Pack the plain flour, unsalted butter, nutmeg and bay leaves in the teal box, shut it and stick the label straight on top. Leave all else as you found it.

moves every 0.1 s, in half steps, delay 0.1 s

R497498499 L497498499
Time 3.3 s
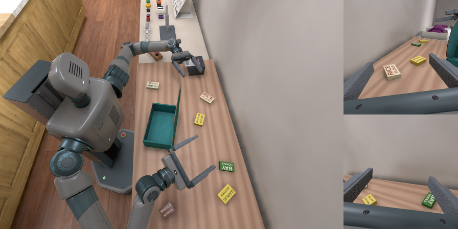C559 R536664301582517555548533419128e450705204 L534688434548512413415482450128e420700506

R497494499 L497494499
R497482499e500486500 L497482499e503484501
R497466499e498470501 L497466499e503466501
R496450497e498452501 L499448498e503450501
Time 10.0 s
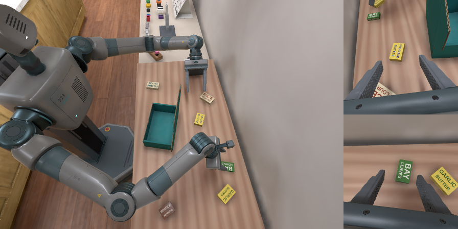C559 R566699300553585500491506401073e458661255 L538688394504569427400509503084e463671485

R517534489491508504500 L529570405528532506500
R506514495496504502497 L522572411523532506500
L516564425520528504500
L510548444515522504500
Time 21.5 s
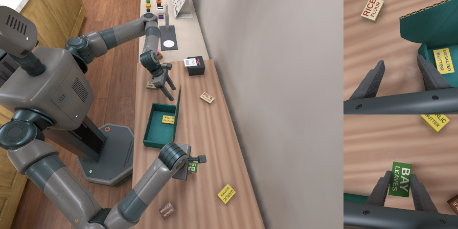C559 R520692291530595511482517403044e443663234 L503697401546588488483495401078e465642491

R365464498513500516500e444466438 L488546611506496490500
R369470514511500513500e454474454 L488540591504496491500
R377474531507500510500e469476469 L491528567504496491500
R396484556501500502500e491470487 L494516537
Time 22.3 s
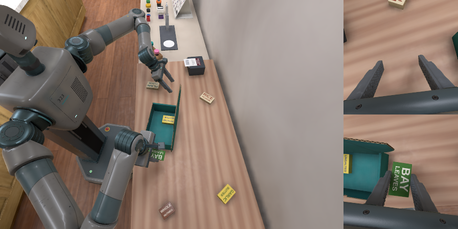C559 R485685306527595513481519404044e435653223 L501706423552585493486500401081e444645510

R522526619476498474500e603448607
R530526617478498473500e599440622
R531526612478498473500e591440629
R526520592482498478500e570444613
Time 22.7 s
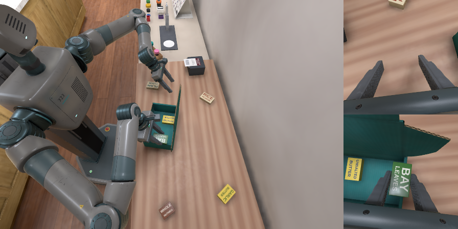C559 R489690327541591499484507402044e453645242 L501706423552585493486500401081e444645510

R519514569487498482500e548464588
R510506538493498490500
L498498496
hold
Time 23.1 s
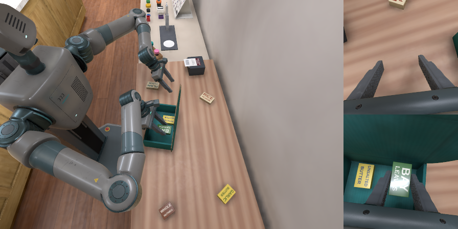C559 R492693339549587492485500401044e463637260 L501706423552585493486500401081e444645510

hold
hold
R498522496
R502548495
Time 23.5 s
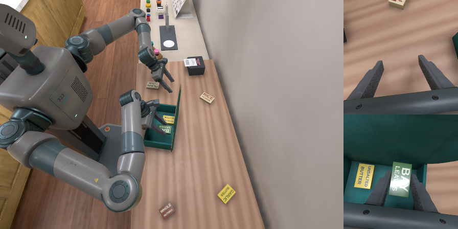C559 R492693339549587493485500401044e463637260 L501706423552585493486500401081e444645510

R504580491
R508596489
R506592490e490560494
R504578491e491548496
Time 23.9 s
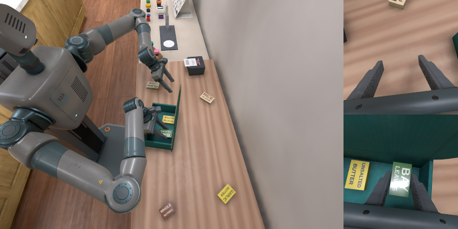C559 R494709338549587492485500401044e462648258 L501706423552585493486500401081e444645510

R502554495
R500538496
R499520498
R499510498500500500512
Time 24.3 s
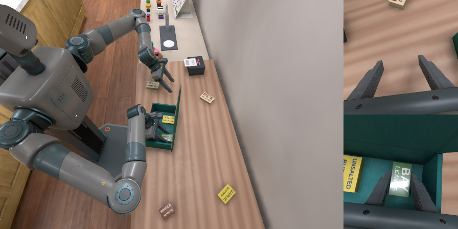C559 R495717337549587493485500401044e461653257 L501706423552585493486500401081e444645510

hold
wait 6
R498498496
hold
hold
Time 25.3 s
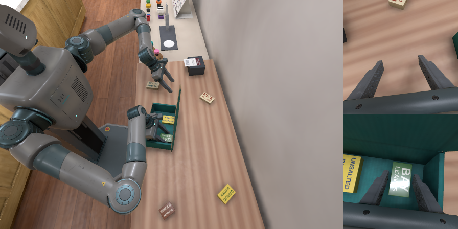C559 R495718337549587492485500401056e461654258 L501706423552585493486500401081e444645510

hold
R497474499
R497446499
R496410502
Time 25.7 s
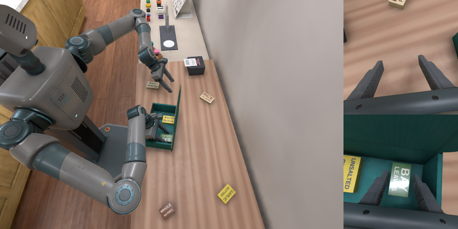C559 R495716337549587492485500401056e461653257 L501706423552585493486500401081e444645510

R496390500e508424498
R493390490
R490404476
R484428445
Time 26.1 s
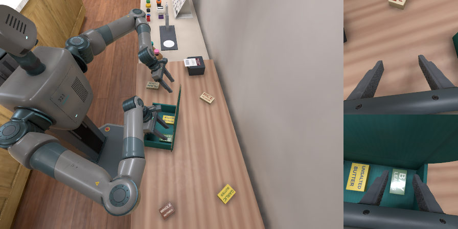C559 R494698336549587493485500401056e462642257 L501706423552585493486500401081e444645510

R479446419
R479462414
R482474428
R488486459
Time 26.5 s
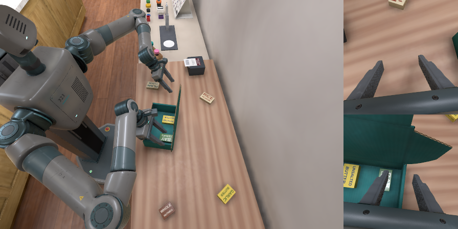C559 R491689324549587493485500401056e456635246 L501706423552585493486500401081e444645510

R495492480
hold
hold
hold
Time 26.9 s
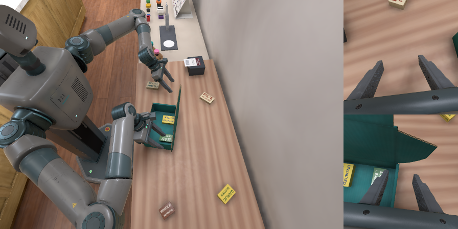C559 R490688320549587493485500401056e452634241 L501706423552585493486500401081e444645510

B499500500
B492502500
B478504500
B462507499
R488492504 B451509499
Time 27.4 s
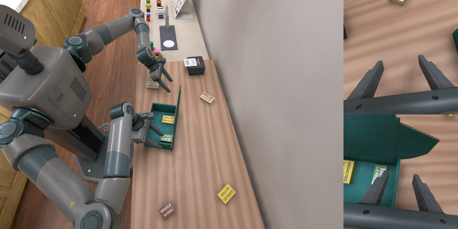C559 R486689321549587493485500401056e449634242 L497707424552585493486500401081e441645511

B445510499
B444510499
B449509499
B460508499
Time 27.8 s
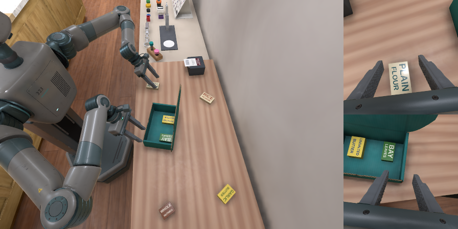C559 R462687329549587492485500401056e427634249 L473706432552585492486500401081e419645518

B474505500
B489502500
hold
hold
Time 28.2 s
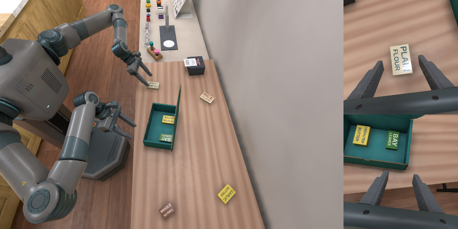C559 R453688332549587492485500401056e415634253 L464706435552585492486500401081e408645522

hold
hold
hold
hold
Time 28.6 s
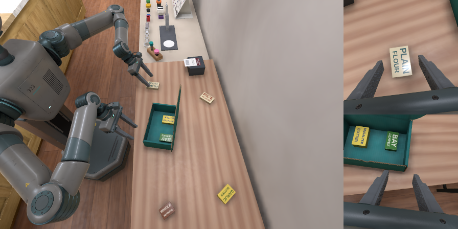C559 R453688332549587492485500401056e415634253 L465706435552585492486500401081e408645522

hold
hold
L505516497
L511534499500500500497
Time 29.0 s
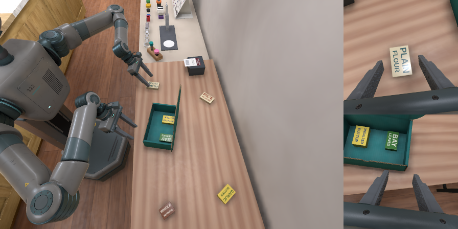C559 R453688332549587492485500401056e415634253 L465707435552585492486500401081e408645522

L519552497
L521554496502500499494
L518548496
L513536496
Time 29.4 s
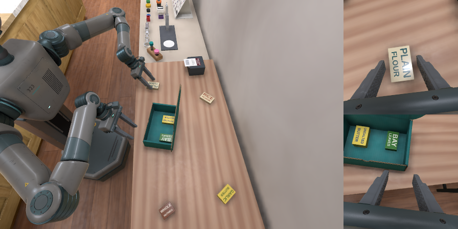C559 R453688332549587492485500401056e415634253 L468715434552585493486500401072e409649521

L508518498499500498500
hold
hold
L497498499500500500475
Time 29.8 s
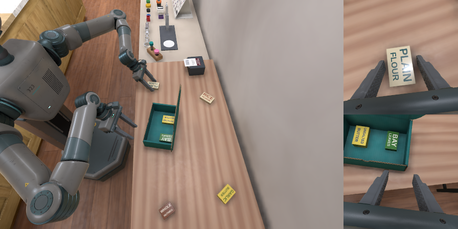C559 R453688332549587492485500401056e415634253 L470719434552585492486500401072e410651520

hold
hold
R497498499
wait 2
R507502479499506498503 L496476500
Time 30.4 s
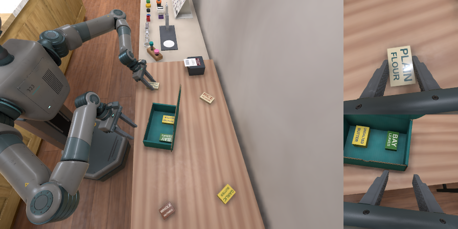C559 R453688332549587492485500401056e415634253 L470719434552585492486500401052e410651520

R521508456499512498507 L495452498
R534516425499522498500 L499426485e518466491
R546520403498528496503 L504418467
R552524389498532496500 L521422438
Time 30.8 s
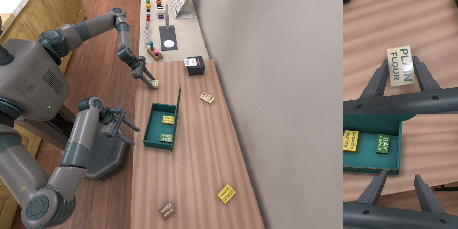C559 R457689324549586488476499403066e413635250 L469711433552585492486500401052e410649520

R555524383497532495505 L533434414
R555524383497534495500e461516457 L543444398502498499500
R554524384497534495504e464514464 L546446390
R554524385497534495500e472510471 L545450388
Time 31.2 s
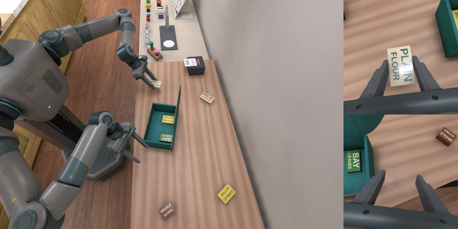C559 R468694304547585477457499410075e405639241 L476699419552585493486500401052e423645509

R552524385497534495504 L544456386e582482387
R552526385497534495500 L543468385e574488389
R554520385497532495504 L545472379e568484381
R553524386497532495500 L542486378e560494378
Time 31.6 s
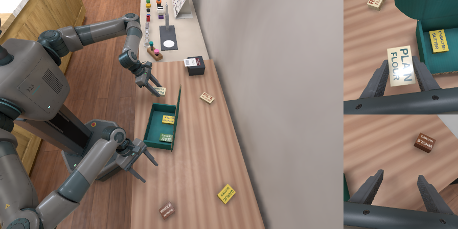C559 R479700281543583465437499422083e400641236 L485692396552585494487501401052e442640484

R553522386497532495504 L542492378499502498500e551496383
R552524389496534496500 L538500380
R550522394496532497500 L537508385
R542514414498526496500 L530506404497502499500
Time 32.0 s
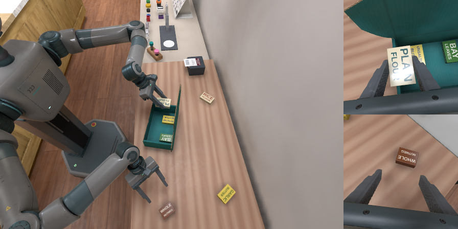C559 R488704260536582455423499436087e399644236 L492692374552585494486501401052e450640463

R530510436498518496500 L521508429
R514504466498510496500 L510504462
R505500488 L502500486499502498500
hold
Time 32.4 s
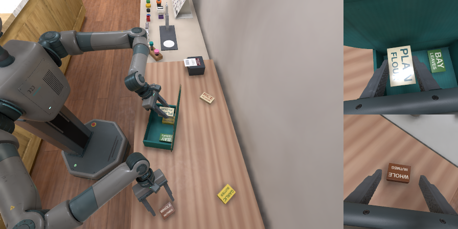C559 R492706252533581452418500443087e400645236 L495693364552585493485500401052e452641454

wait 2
L498498501
hold
R498496505
R499496507
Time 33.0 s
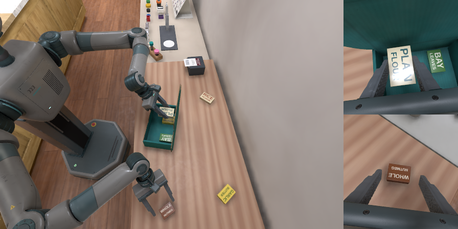C559 R492706252533581452418500443087e400645236 L495693364552585492485500401052e452641454

hold
hold
hold
L501514502
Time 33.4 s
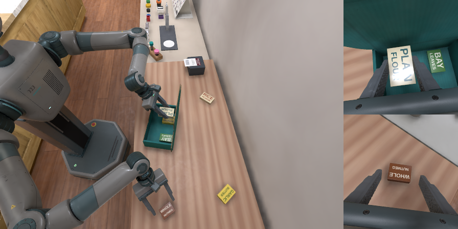C559 R493706252533581452418500443087e400645236 L495693364552585492485500401052e452641454

L503532505
L506558508
L509574509
L508574507
